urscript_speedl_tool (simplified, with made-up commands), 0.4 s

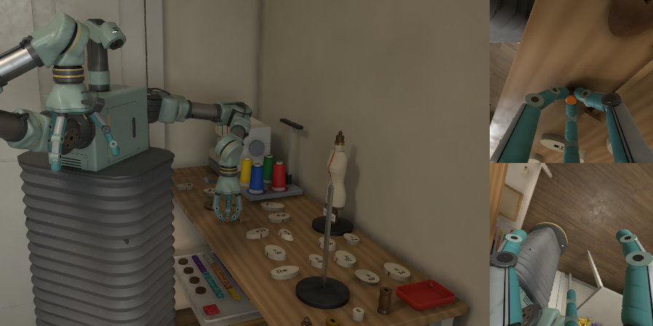R -348 299 1009, 0 100 0, -92 0 -39, 142, tips 0 -82 147, 71 41 147, -71 41 147. L -41 681 1583, -1 100 -6, 4 6 100, 12, tips 0 14 146, 12 -6 146, -13 -7 146. Base. Camera 696, 1 29 96, 100 -3 0

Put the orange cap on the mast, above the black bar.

right: speedl(in_tool([0.000, 0.000, 0.000, 0.00, 0.00, 0.00]), a=5)
right: rq_move(0)
right: set_thumb([0.000, 0.000, 0.000])
right: set_index([0.000, 0.000, 0.000])
right: set_middle([0.000, 0.000, 0.000])
left: speedl(in_tool([-0.030, 0.040, -0.119, -0.01, -0.02, -0.44]), a=5)
left: rq_move(255)
left: set_thumb([0.000, 0.000, 0.000])
left: set_index([0.000, 0.000, 0.000])
left: set_middle([0.000, 0.000, 0.000])
set_base([0.000, 0.000, 0.000])
